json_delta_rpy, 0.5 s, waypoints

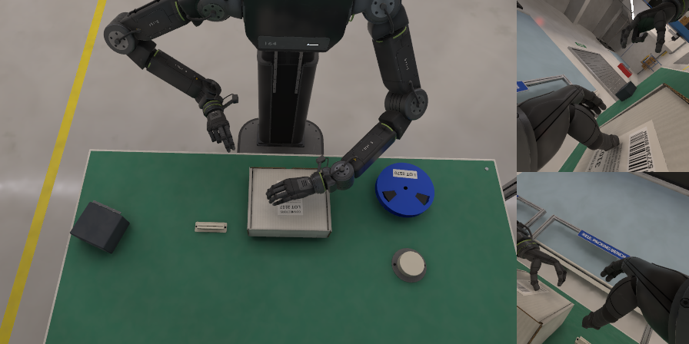R 349 -173 167, 77 36 -53, 54 10 84, 70, tips 12 -2 105, 20 81 105, 5 80 106, -9 34 55, -18 33 50. L 476 -30 105, 19 -64 -74, -21 72 -67, 47, tips 12 -10 105, 17 -69 106, 4 -70 105, -11 -70 102, -23 -68 93. Base. Camera 891 -55 1194, -41 -3 -91, -4 100 -1

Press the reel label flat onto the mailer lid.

{"right": {"position": {"x": 1.1, "y": -0.3, "z": -0.4}, "grip": 0.86, "thumb": {"thumb_x": 0.1, "thumb_y": 0.4, "thumb_z": 0.0}, "index": {"index_x": 0.0, "index_y": 0.2, "index_z": 0.0}, "middle": {"middle_x": -0.1, "middle_y": 0.7, "middle_z": -0.1}, "ring": {"ring_x": 0.0, "ring_y": -0.1, "ring_z": 0.0}, "little": {"little_x": 0.3, "little_y": 0.0, "little_z": 0.0}}, "left": {"position": {"x": -3.5, "y": -0.6, "z": 3.4}, "rotation": {"roll": 0.0, "pitch": 0.1, "yaw": -0.1}, "grip": 0.61, "thumb": {"thumb_x": 0.4, "thumb_y": 1.2, "thumb_z": 0.2}, "middle": {"middle_x": 0.0, "middle_y": 0.2, "middle_z": 0.0}, "ring": {"ring_x": 0.0, "ring_y": 0.2, "ring_z": 0.0}, "little": {"little_x": -0.8, "little_y": -3.5, "little_z": -1.9}}}
